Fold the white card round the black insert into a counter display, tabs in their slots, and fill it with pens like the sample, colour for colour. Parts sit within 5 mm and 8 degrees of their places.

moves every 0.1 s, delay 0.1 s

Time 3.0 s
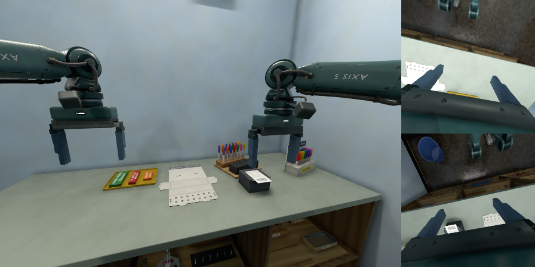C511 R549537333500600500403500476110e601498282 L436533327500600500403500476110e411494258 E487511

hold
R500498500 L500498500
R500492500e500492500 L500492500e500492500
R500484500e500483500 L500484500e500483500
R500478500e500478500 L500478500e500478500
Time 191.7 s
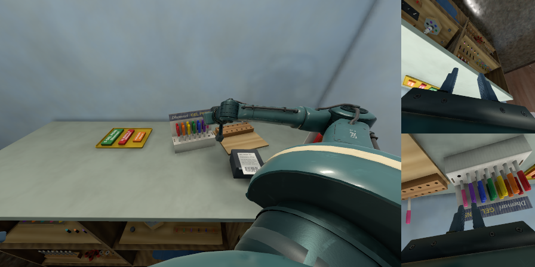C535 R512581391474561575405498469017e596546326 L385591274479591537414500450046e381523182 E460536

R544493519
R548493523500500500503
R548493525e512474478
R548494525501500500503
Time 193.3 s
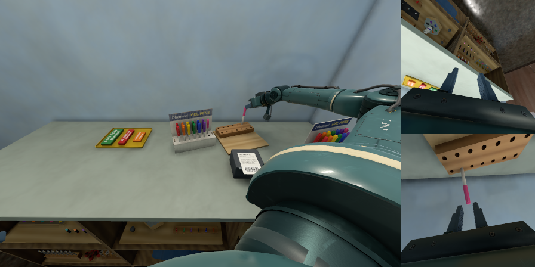C535 R568580429474560575405500467024e604531316 L385591274479591537414500449046e381523182 E460536

R498505505
R497509510
R496512513
R496512514
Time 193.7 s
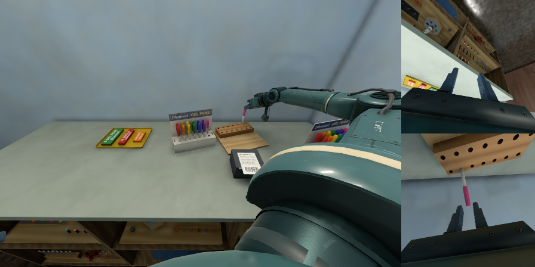C535 R567582432474560575405500467024e602534318 L385591274479591537414500450046e381523182 E460536

R495511514
R495510512
R498506507
hold
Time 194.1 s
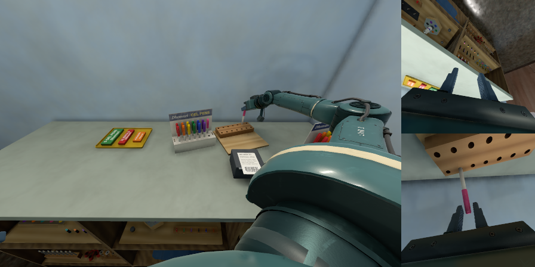C535 R565587437474561575405500467024e599542323 L385591274479591537414500450046e381523182 E460536

R500500500
R499501500500500499486
R500501500
hold
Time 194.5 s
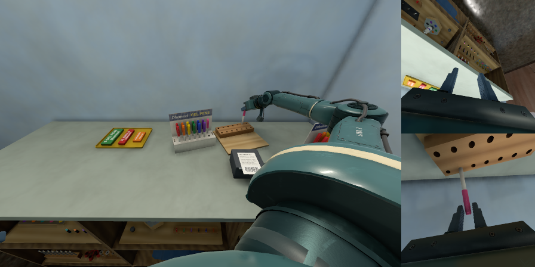C535 R565587437475561575405501468017e598542324 L385591274479591537414500450046e381523182 E460536

hold
hold
R500500500500500500497
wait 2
R500488500
R500476499
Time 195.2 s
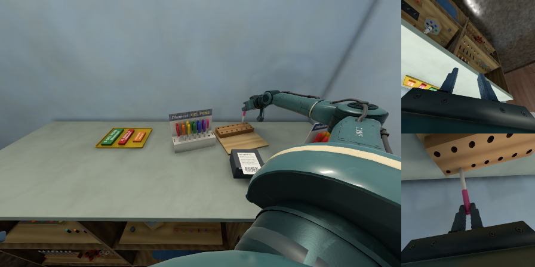C535 R565587437475561575405501468012e598542324 L385591274479591537414500450046e381523182 E460536

R499468498
R499466497
R498470490
R495476481
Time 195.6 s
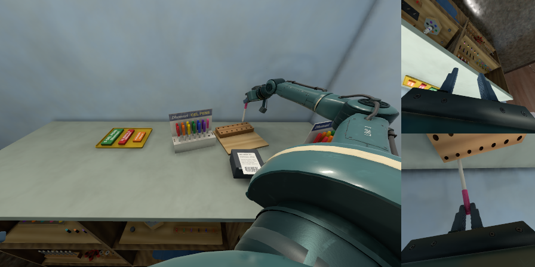C535 R565573436475561575405501468012e599540322 L385591274479591537414500449046e381523182 E460536

R486481472500501501500
R476486466
R466492465
R460496465499500500500
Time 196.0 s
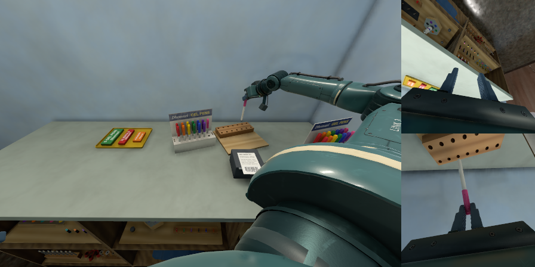C535 R557565423475560576405500468012e604529315 L385591274479591537414500449046e381523182 E460536

R458497466e502497496
R458497467499501501500
R456499470
R456502475
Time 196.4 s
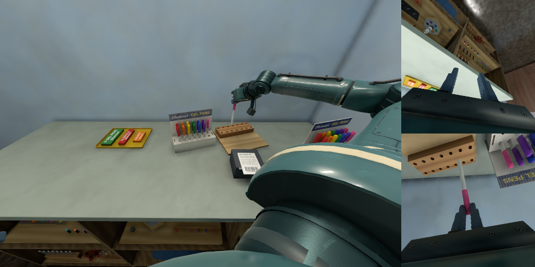C535 R539564408475561575405499469012e606526312 L385591274479591537414500449046e381523182 E460536

R455505481
R456507486
R459509490
R464512493
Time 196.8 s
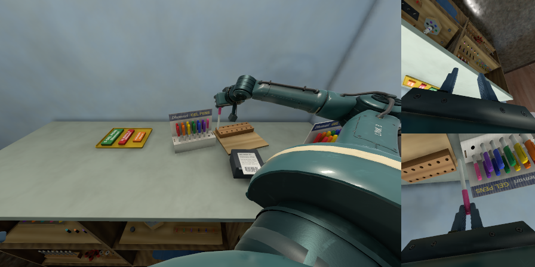C535 R520566400475561575405499469012e601536321 L385591274479591537414500449046e381523182 E460536

R474516497500499500500
R486517499
R495511500
hold
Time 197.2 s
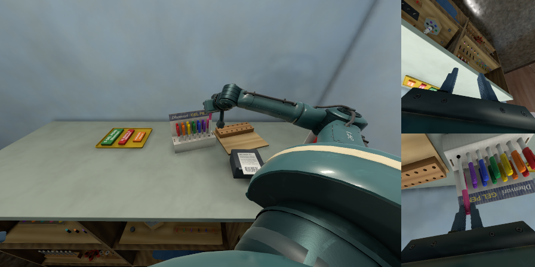C535 R511572399475561575405499469012e594548328 L385591274479591537414500450046e381523182 E460536

hold
hold
R500504501
R501507502
R501509502
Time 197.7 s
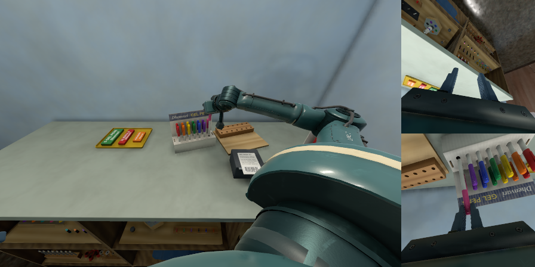C535 R511574399474561575405498469012e594548328 L385591274479591537414500450046e381523182 E460536

R500511501
R500514501
R500516500
R500519500
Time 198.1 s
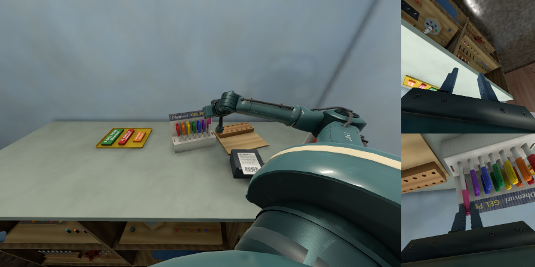C535 R511579399474561575405498469012e594549327 L385591274479591537414500449046e381523182 E460536

R499521500500501499500
R499520501
R499517501500500500505
R500510500
